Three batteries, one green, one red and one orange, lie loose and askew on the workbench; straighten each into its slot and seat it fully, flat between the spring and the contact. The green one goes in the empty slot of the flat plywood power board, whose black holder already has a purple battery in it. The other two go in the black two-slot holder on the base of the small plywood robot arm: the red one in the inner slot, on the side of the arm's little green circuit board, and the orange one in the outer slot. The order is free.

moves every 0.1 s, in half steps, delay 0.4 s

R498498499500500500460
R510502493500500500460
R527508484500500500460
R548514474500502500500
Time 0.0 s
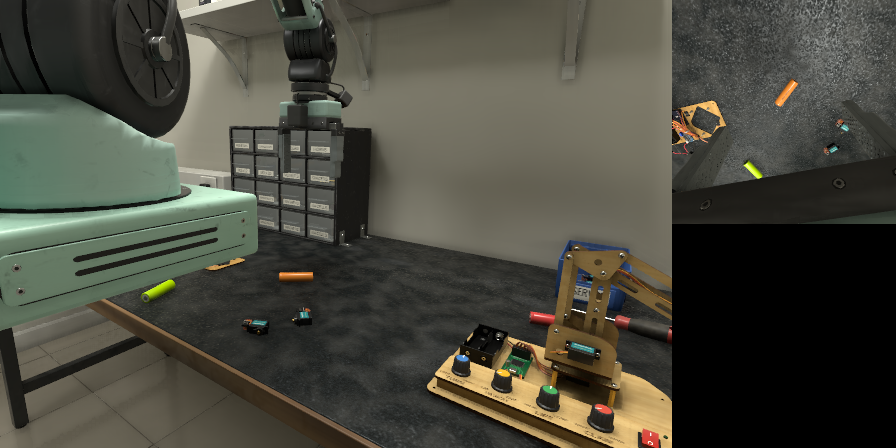C513 R489516434500600500582500442110e465403372

R566520467500506500460
R580524460500514500463
R589528456500524500500
R597530453501534498500
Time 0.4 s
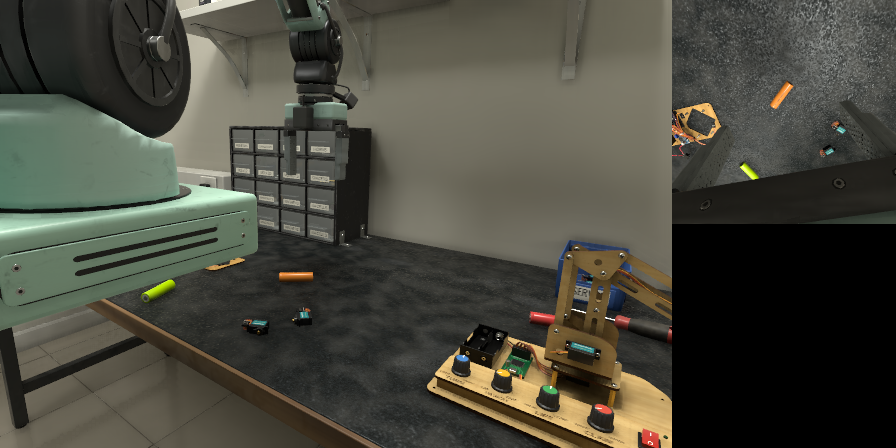C513 R492517432500600500581500442090e466403372

R598530451501540498500
R598530451500544500500
R597530453500546500500
R595530454500548500500
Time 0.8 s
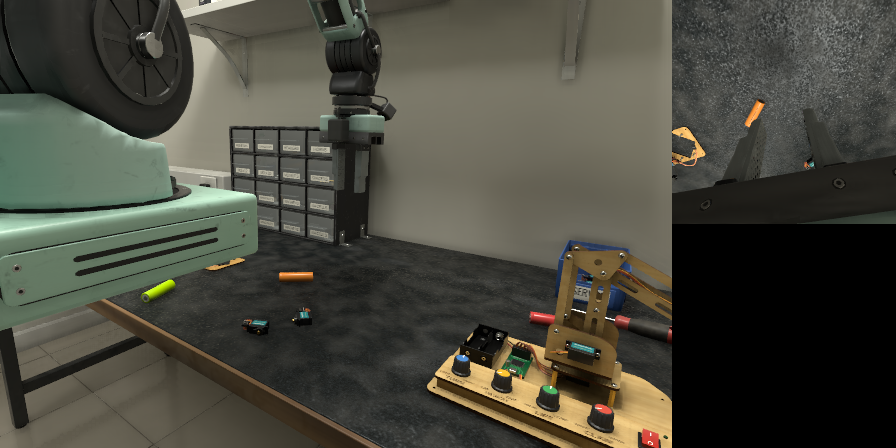C513 R510523424500600500573500432038e474405372

R595528452501550498500
R597530453501550498500
R597528453501550498500
R595528454500550500500
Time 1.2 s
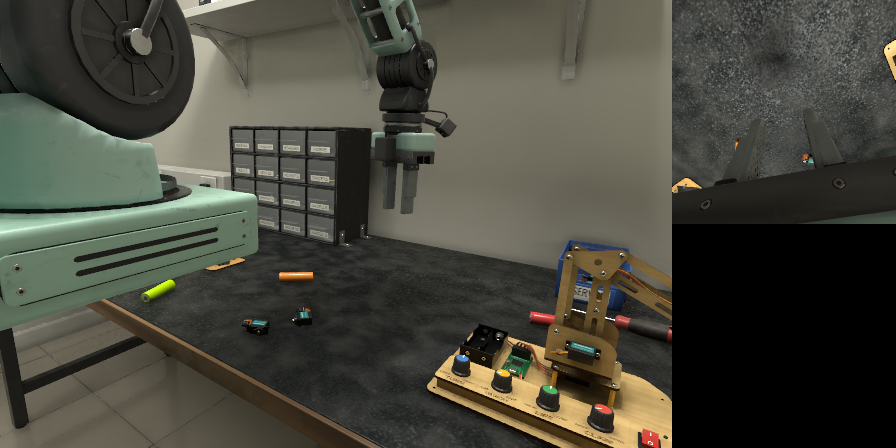C513 R531529414499600500548500412038e484409374

R595528452500548500500
R595530454500544500500
R598530451501544498500
R589528456501538498500
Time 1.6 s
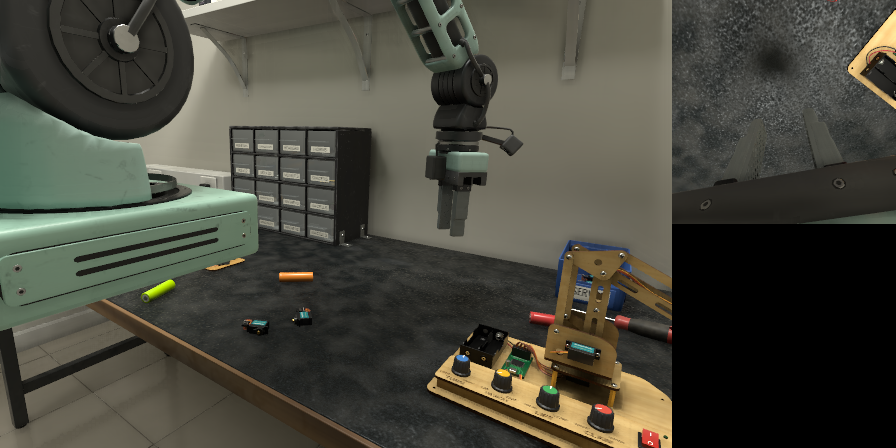C513 R552536404500600500513500401038e496416375

R580524460501530498500
R565520469500522500500
R549514475500514500500
R536508479499508497500
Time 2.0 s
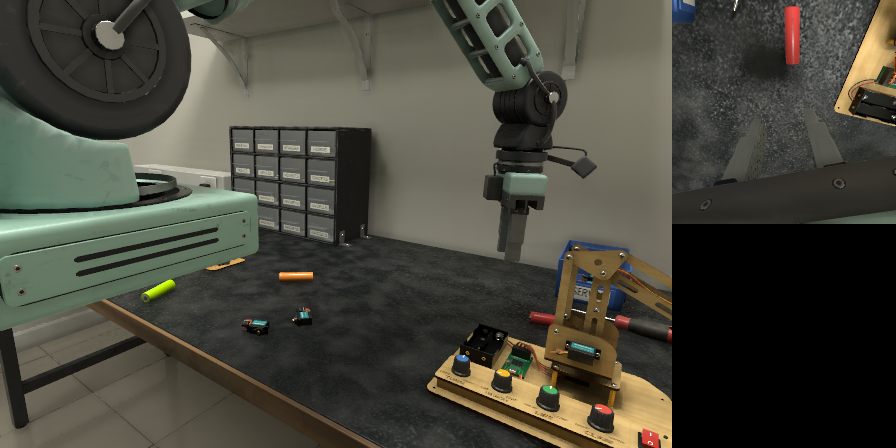C513 R572543395500600500480500402038e509426375

R525504485
R512502493
R504500497
hold
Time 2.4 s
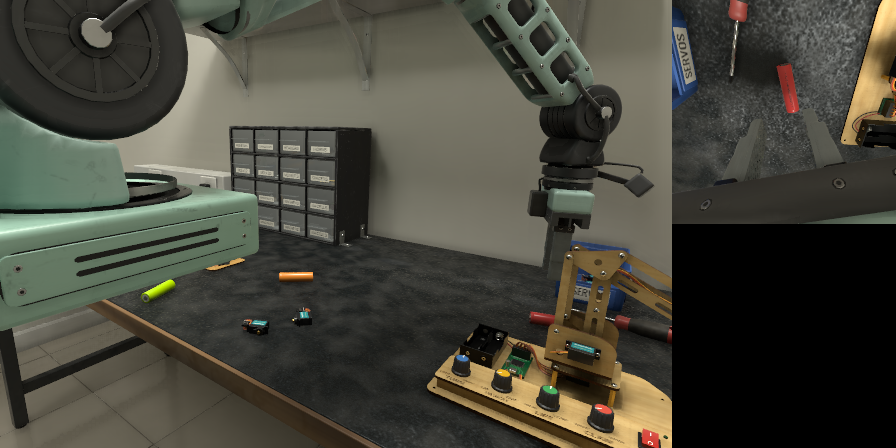C513 R585547388499600500466500406038e519435374

hold
hold
hold
hold
R496494500
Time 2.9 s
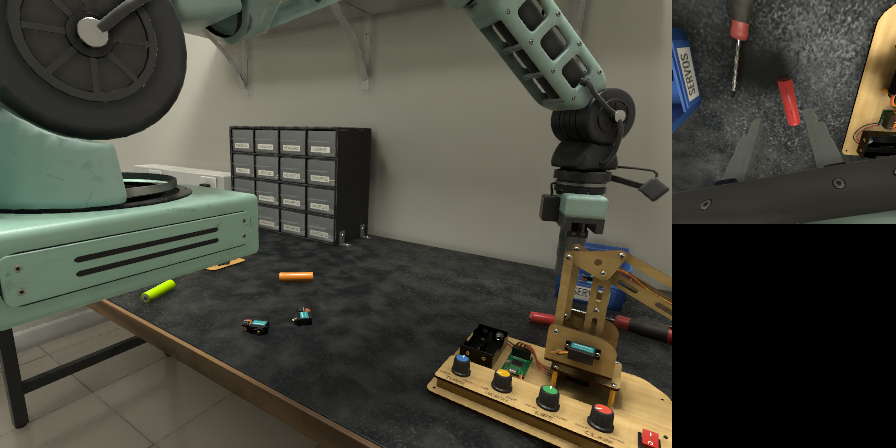C513 R588548387500600500465500406038e521438373

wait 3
R489508499500500496496
R479520501498500490500
R469532505494500484500
R467538504491500481500
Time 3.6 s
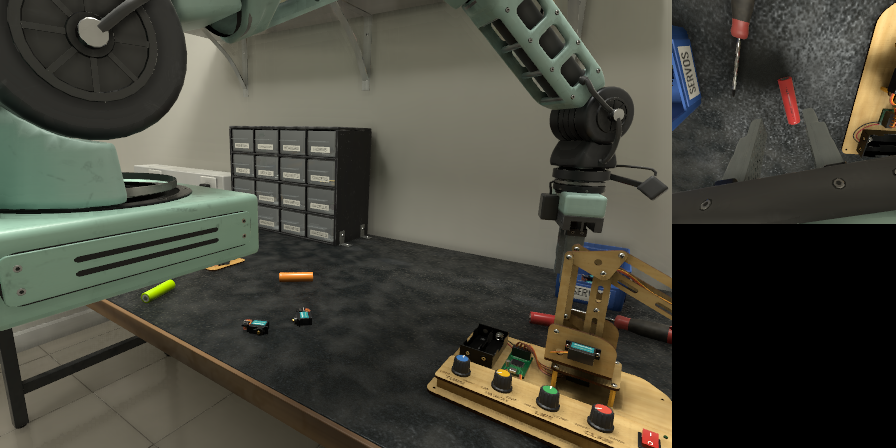C513 R588548387500600500465500406038e521437373

R471548504494500484500
R479552501496500489500
R489544499
R496532500
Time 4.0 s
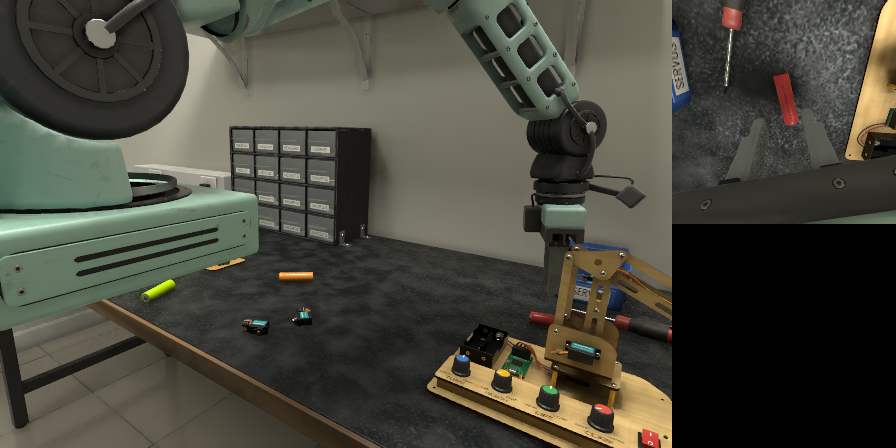C513 R584553388508600497465500406034e518437376

R501520498
R501512498
R501502498
hold
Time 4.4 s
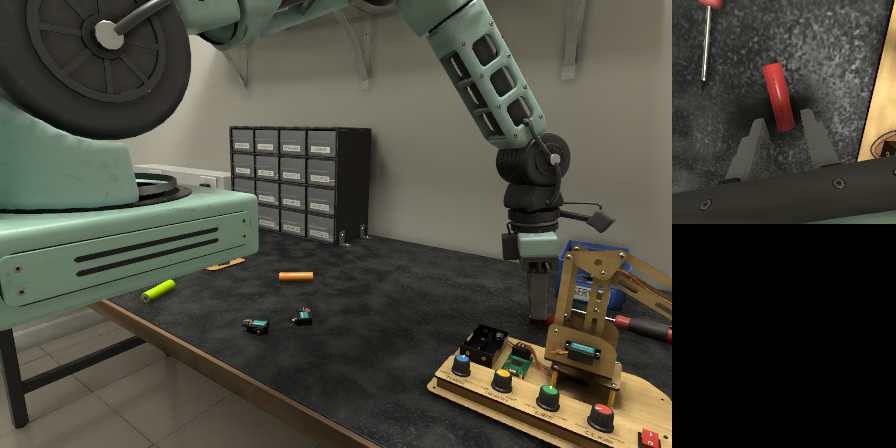C513 R581563388515599495465500406034e516440381

R498498499
R498498499500500500466
hold
hold
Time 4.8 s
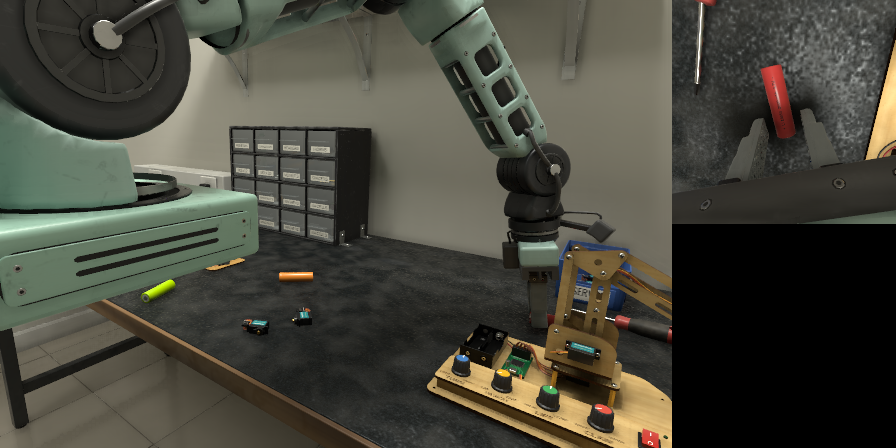C513 R581566388515599495465500406034e517443381

hold
hold
hold
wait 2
R493478501
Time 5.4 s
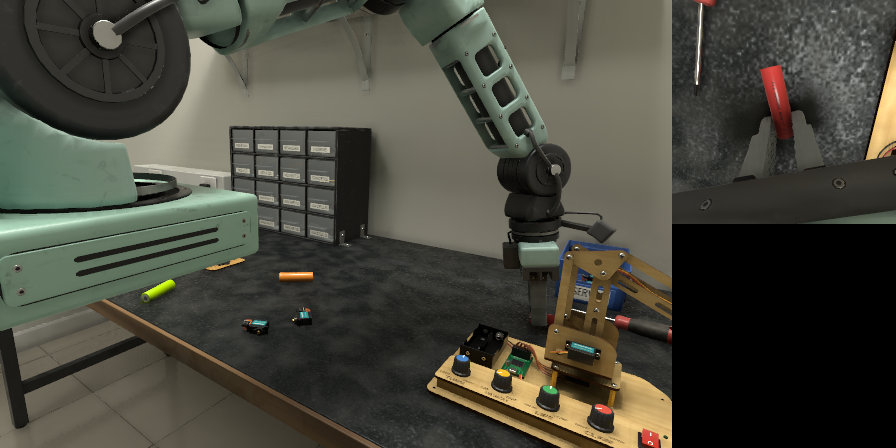C513 R581566388515599495465500406017e517443381

R490456502500496500500
R487434500496480498500e469452495
R479426497494460499500e466442488
R463430489492442498500e464430474
R449444476491434496500e467426462
R440468468490430493500e474434457
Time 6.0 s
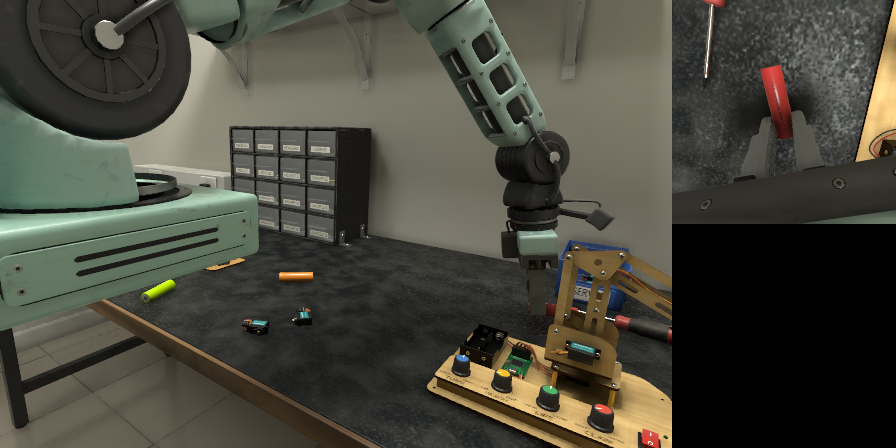C513 R580560388515599495468500405017e515440381

R437482464490430493500
R435492461490428493500
R435496461493430492500
R436498463495438491500
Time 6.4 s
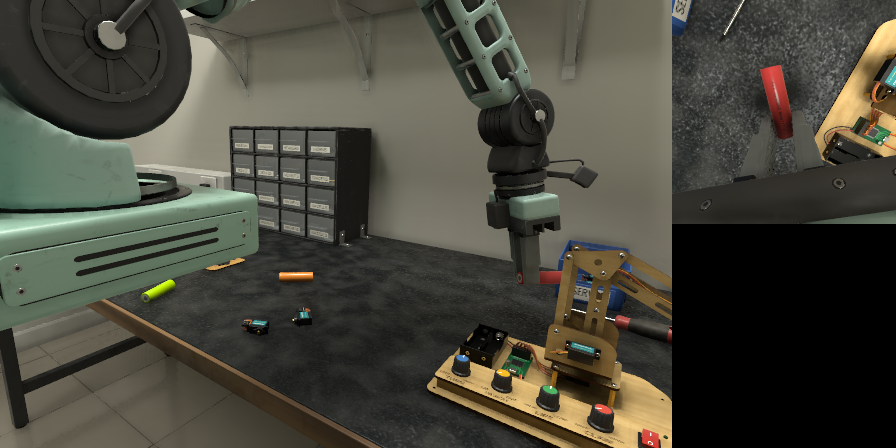C513 R573548386518598496504495400017e508426376

R439500465497446492500
R448500469498458495500
R456500475499468497500
R467498480499482497500
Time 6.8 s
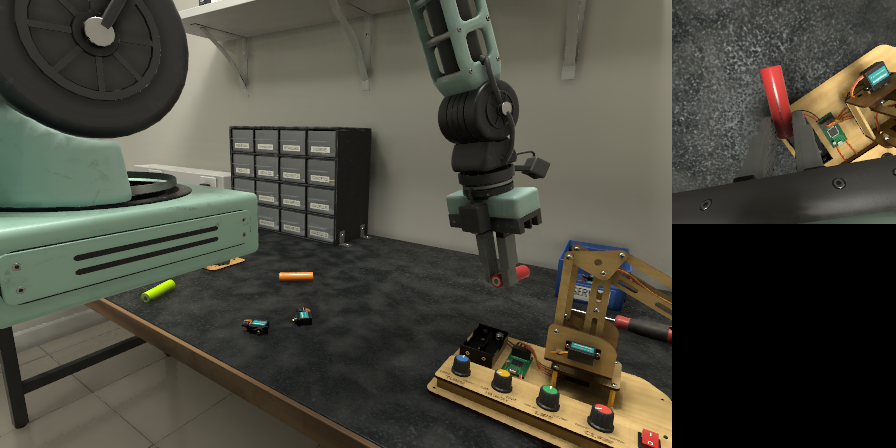C513 R559546377526597502557487419017e505415365

R477500487
R488500492500498500500
hold
hold
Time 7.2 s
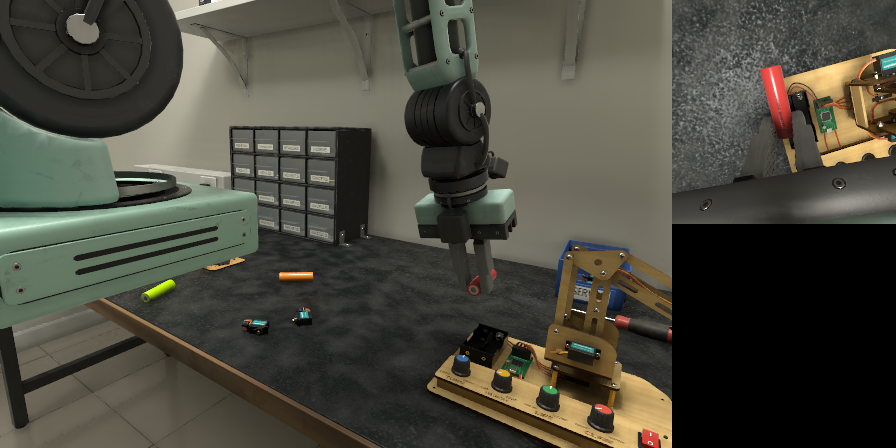C513 R549547371528596509577483439017e505410357

hold
R500498487493500506500
R502498472486500511500
R506500463480500515500
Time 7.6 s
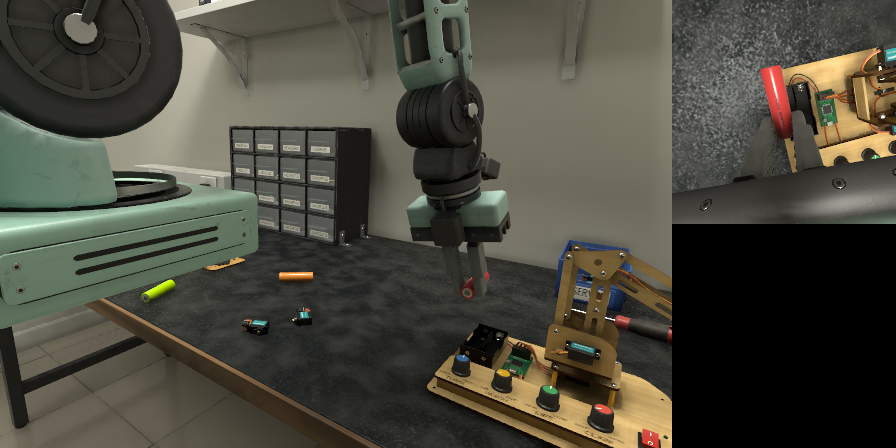C513 R547547370528596509578483440017e505409356

R506502459474502519500
R504506458471502520500
R503512461473500520500
R502520472477500516500
R499526484483500512500
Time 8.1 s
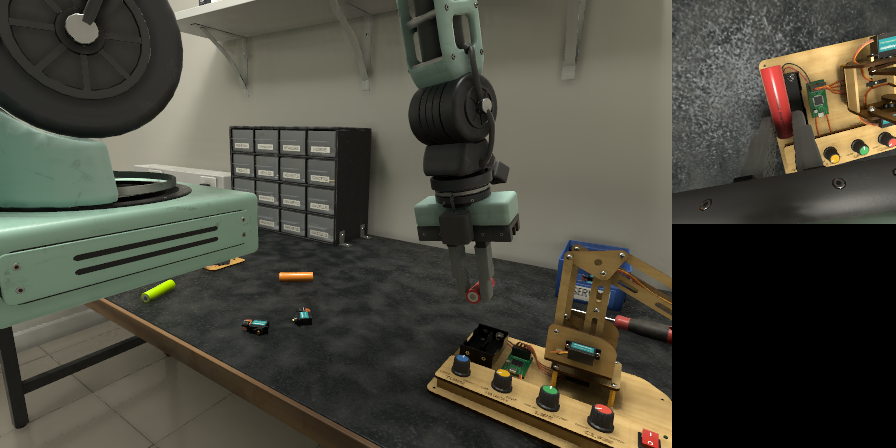C513 R548547365521598501580483442017e505410357

R496528494490500507500
R499528497
R500524500
R499520502
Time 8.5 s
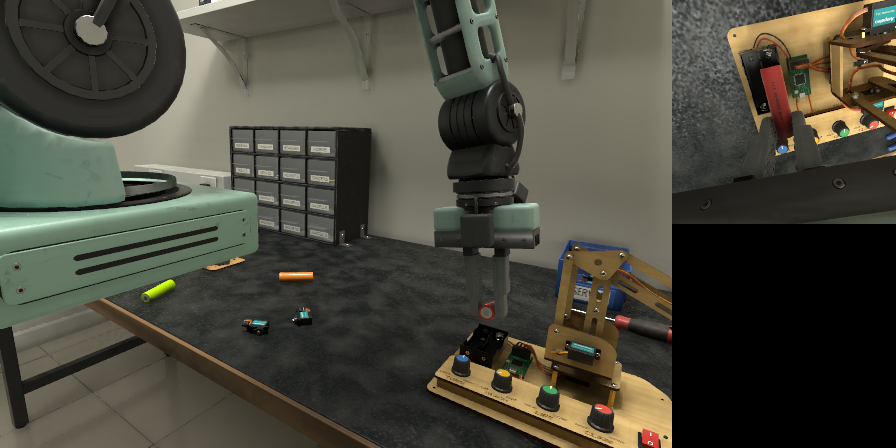C513 R549549358509598484581484444017e508415363

R500514504
R502514505
R502510505504500497500
R502508505504500495500
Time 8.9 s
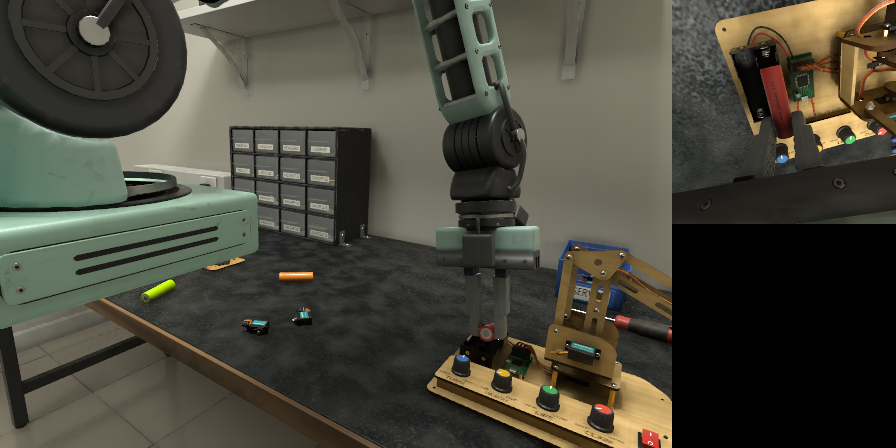C513 R549556357505597478582484445017e511421367

R504504506504500495500
R505504509504500497500
R505504509506500496500
R505504509506500496500
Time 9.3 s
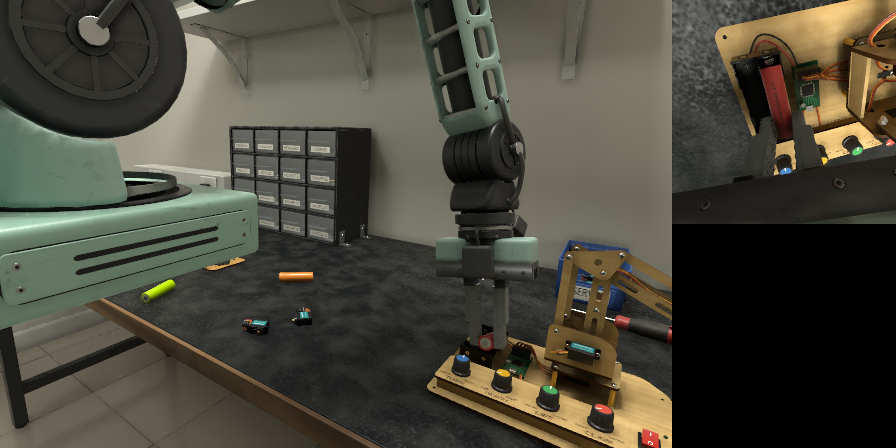C513 R549559358505598479582484445017e513423368

R504502506507498494500
R501500503507498494515
R499498502506500496509
hold
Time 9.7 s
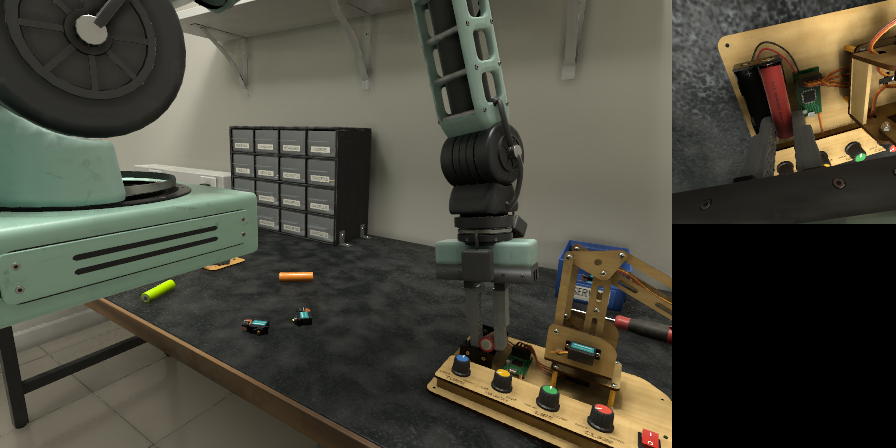C513 R550560359508598482581483444017e514423368

hold
hold
R496492500
R494484499503500499500
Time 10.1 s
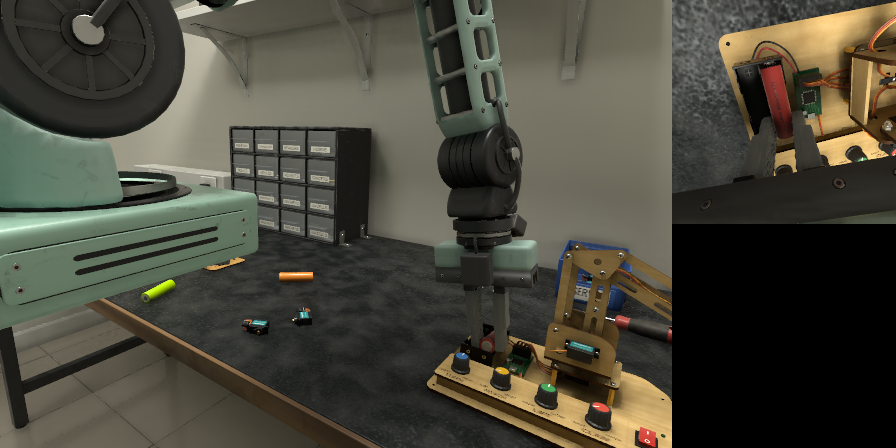C513 R551561359511598486581483444017e514423366

R494480495511502490500
R492478489521504483500
R489476486527504480500
R489478486527502480500
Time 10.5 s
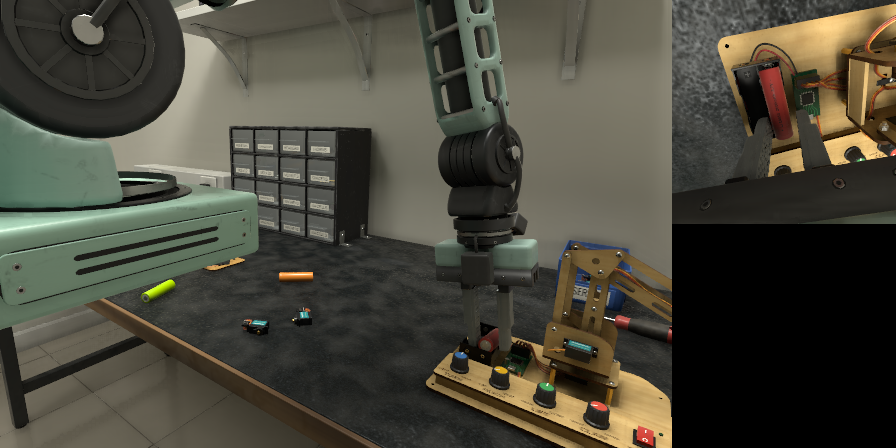C513 R551560360511598486581483444026e514422366

R493486492518502486500
R497492496
hold
R498498499500500500474
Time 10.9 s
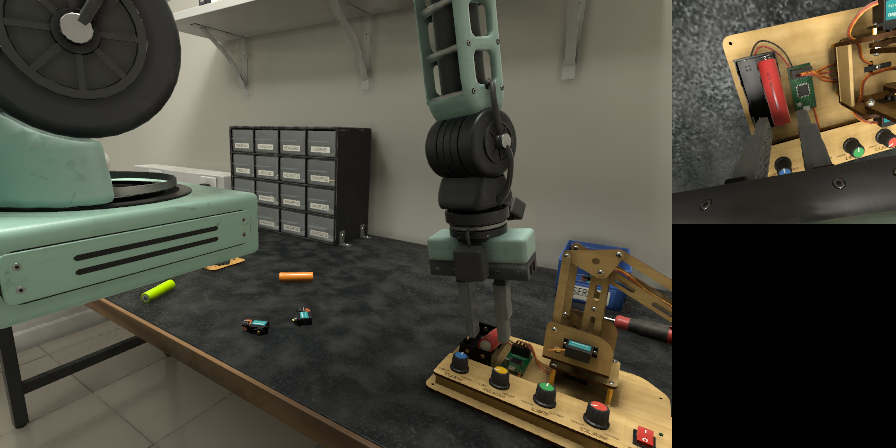C513 R549556358520598499578483440026e514416357

hold
hold
hold
hold
